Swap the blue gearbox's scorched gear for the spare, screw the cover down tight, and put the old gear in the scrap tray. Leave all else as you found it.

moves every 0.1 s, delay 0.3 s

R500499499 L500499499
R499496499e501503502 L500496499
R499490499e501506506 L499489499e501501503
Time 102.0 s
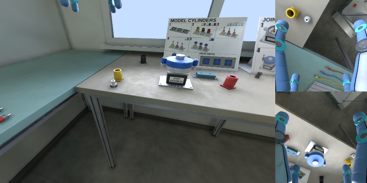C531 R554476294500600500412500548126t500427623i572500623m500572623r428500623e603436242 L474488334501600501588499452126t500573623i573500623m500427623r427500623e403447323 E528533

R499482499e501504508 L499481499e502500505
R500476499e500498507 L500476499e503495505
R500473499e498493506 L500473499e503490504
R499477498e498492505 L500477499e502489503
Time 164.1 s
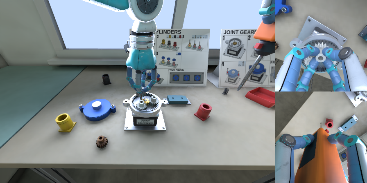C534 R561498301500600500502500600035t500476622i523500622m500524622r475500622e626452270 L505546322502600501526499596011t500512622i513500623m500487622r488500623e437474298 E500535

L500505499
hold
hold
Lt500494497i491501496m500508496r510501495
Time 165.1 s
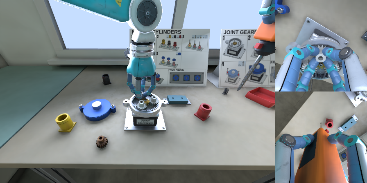C534 R561498301500600500502500600035t500476622i523500622m500524622r475500622e626452270 L504550322502600501526499597014t500513623i514500623m500486623r487500624e438476298 E500535

Lt500514500i514500500m500487500r485500499
Lr488500500
hold
hold
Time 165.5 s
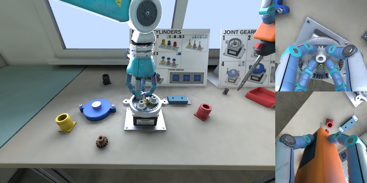C534 R561498301500600500502500600035t500476622i523500622m500524622r475500622e626452270 L504550322502600501526499597033t500524623i523500623m500477623r477500623e438476298 E500535

hold
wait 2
L500497499
L500491499
L499483499
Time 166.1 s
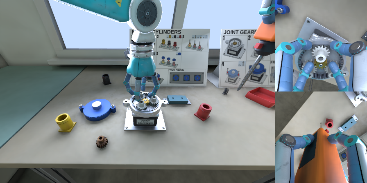C534 R561498301500600500502500600035t500476622i523500622m500524622r475500622e626452270 L504550322502600501526499597045t500529623i530500623m500471623r471500623e438476298 E500535

L496475499500499500500
L489473500500498500500
Rt500526486i465499477r537499475 L472481502500496500500
Ri465499477r537499475 L456493504499494500500
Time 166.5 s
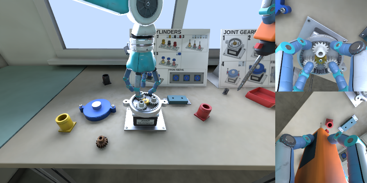C534 R561498301500600500502500600035t500476622i523500622m500524622r475500622e626452270 L504544322502600501526499597045t500529623i530500623m500471623r471500623e436473299 E500535

Ri465499477r537499475 L449501504499493501500
Ri465499477r537499475 L449504504499492501500
Ri465499477r537499475 L453512504500492501500
Ri465499477r537499475 L456521503500492501500
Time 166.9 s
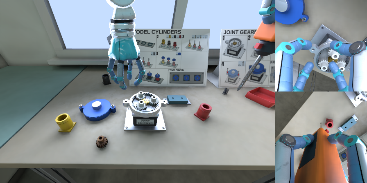C534 R561498301500600500502500600036t500476622i523500622m500524622r475500622e626452270 L487540324501600500518499598045t500529623i530500623m500471623r471500623e421469298 E500535

Ri465499477r537499475 L463525502499493501500
Ri465499477r537499475 L471524502500495500500
Ri465499477r537499475 L480519501500496500500
Ri465499477r537499475 L487513500500497500500
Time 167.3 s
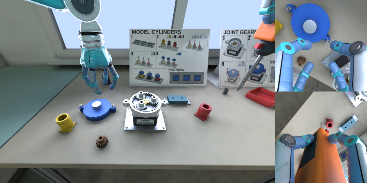C534 R561498301500600500502500600036t500476622i523500622m500524622r475500622e626452270 L468548326500600500506500600045t500529623i530500623m500471623r471500623e406472295 E500535

Ri465499477r537499475 L493505500
Ri465499477r537499475
Ri465499477r537499475
Ri465499477r537499475
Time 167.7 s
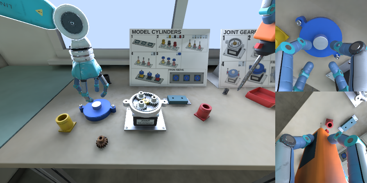C534 R561498301500600500502500600036t500476622i523500622m500524622r475500622e626452270 L462555327500600500502500600045t500529623i530500623m500471623r471500623e402475294 E500535

Ri465499477r537499475 L500499499
Ri465499477r537499475 L500499499
Ri465499477r537499475 L500504499
Ri465499477r537499475 L500513499
Ri465499477r537499475 L500519499e507509502
Ri465499477r537499475 L500518499500501501500
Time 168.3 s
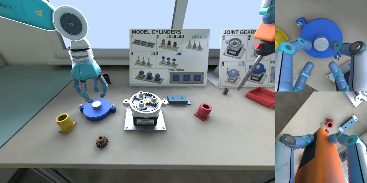C534 R561498301500600500502500600036t500476622i523500622m500524622r475500622e626452270 L462555327500600500502500600045t500529623i530500623m500471623r471500623e403476294 E500535

Ri465499477r537499475 L500514500
Ri465499477r537499475 L500512499
Ri465499477r537499475 L499507499
Ri465499477r537499475 L500502499
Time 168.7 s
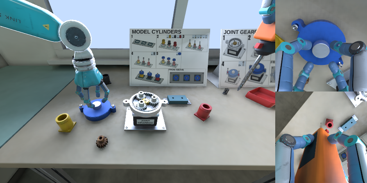C534 R561498301500600500502500600036t500476622i523500622m500524622r475500622e626452270 L462563327499600500503500600045t500529623i530500623m500471623r471500623e405480294 E500535

Ri465499477r537499475 L500500499
Ri465499477r537499475
Ri465499477r537499475
Ri465499477r537499475 Lt500496501i495500500m500504501r505500500
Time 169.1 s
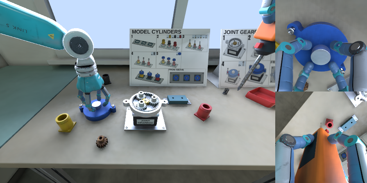C534 R561498301500600500502500600036t500476622i523500622m500524622r475500622e626452270 L462566328499600500503500600045t500529623i530500623m500471623r471500623e406481294 E500535

Ri465499477r537499475
Ri465499477r537499475 L500498499t500496500i495500500m500504500r506500500
Ri465499477r537499475 Lt500494500i495500500m500506500r506500500
Ri465499477r537499475 Lt500494500i495500500m500506500r506500500
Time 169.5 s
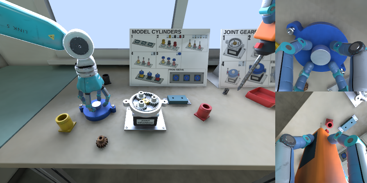C534 R561498301500600500502500600036t500476622i523500622m500524622r475500622e626452270 L462566328499600500503500600040t500527623i527500623m500473623r474500623e406481294 E500535

Ri465499477r537499475 Lt500495500i495500500r506500500
Ri465499477r537499475 Lt500496500i495500500m500501500r501500500
Ri465499477r537499475 Lt500496498i494500498m500507497r506500497
Ri465498477r537499475 Lt500491495i487500494m500515493r514500493
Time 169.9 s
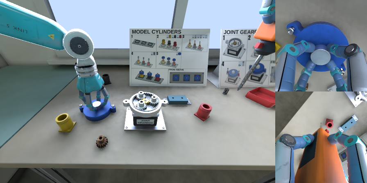C534 R561498301500600500502500600036t500476622i523500622m500524622r475500622e626452270 L462566328499600500502500600031t500521624i523500624m500477624r479500624e405481294 E500535

Ri465498477r537499475 Lt500487493i483500491m500520490r519500490
Ri465498477r537499475 Lt500490495i486500493m500516493r515500493
Ri465498477r537499475 Lt500491496
Ri465498477r537499475
Ri465498477r537498475
Ri465498477r537498475 L500493499
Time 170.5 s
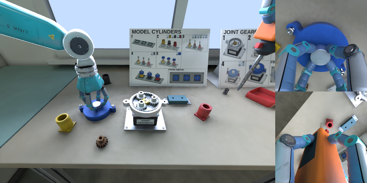C534 R561498301500600500502500600036t500476622i523500622m500524622r475500622e626452270 L462566328499600500502500600028t500520623i521500623m500478623r480500623e406481294 E500535

Ri465498477r537498475 L500485499
Ri465498477r537498475 L500472499
Ri465498477r537498475 L500459499t500490496i485500493m500516493r515500493
Ri465498477r537498475 L501450499t500489495i483500492m500518492r517500492
Ri465498477r537498475 L504447499t500488494i482500491m500520490r519500491
Ri465498477r537498475 L514451496t500487494i481500490m500521490r520500490
